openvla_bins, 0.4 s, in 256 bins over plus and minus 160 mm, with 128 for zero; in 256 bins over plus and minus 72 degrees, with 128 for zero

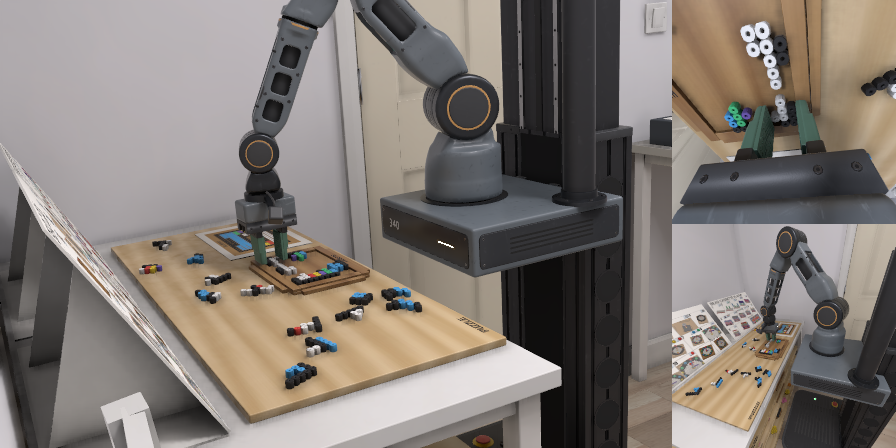R -118 54 1382, 9 96 26, -90 19 -40, 29. Base. Camera 1208, -8 -96 -25

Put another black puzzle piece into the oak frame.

128 128 128 128 128 128 119 128 128 128
